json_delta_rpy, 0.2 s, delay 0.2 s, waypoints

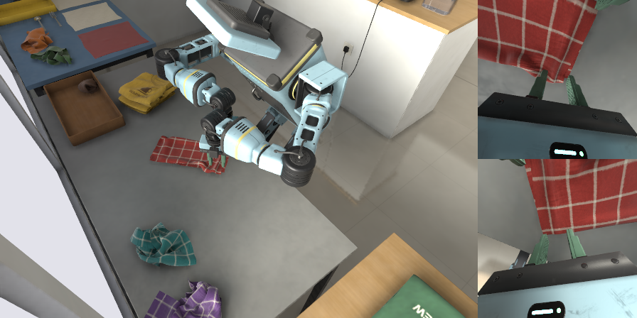R 364 67 38, 0 0 -100, 69 -72 1, 36. L 453 145 40, 1 -1 -100, -69 73 -1, 38. Base. Camera 845 805 954, -39 -52 -76, -80 60 0

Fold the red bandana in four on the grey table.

{"right": {"position": {"x": 0.2, "y": 0.8, "z": -2.7}, "rotation": {"roll": 0.0, "pitch": 0.0, "yaw": -0.1}}, "left": {"position": {"x": -1.1, "y": 0.0, "z": -1.0}, "rotation": {"roll": -0.2, "pitch": 0.1, "yaw": -0.1}}, "base": {"forward": 0.1, "left": 0.4, "turn_left": 0.0}}
